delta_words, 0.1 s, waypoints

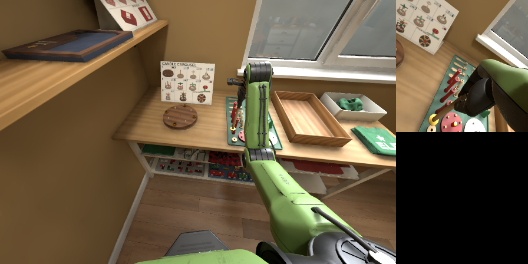R 199 377 531, 0 100 1, 22 -1 98, 1, tips 15 36 125, 16 59 126, 7 45 64, -10 42 57. Base. Camera 642, 0 73 68, 100 0 0

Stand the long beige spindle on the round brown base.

R left 1 away 1 tipaway 0 close 1t500508498i501491497m500500500r500500500 B562504576
